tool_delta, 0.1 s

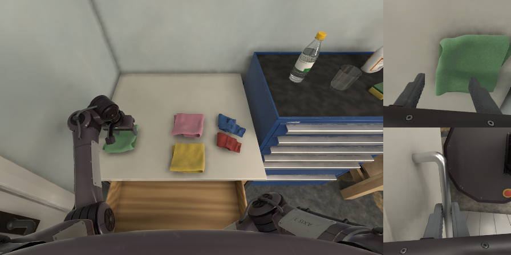R -61 816 -36, 1 95 31, 1 31 -95, 12. L -277 635 426, 0 98 21, -100 0 1, 66. Base. Head 0 54. Camera 1523, 0 81 58, 100 0 0

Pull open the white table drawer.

R500500500500500500515 L500500500500500500500 B500500500
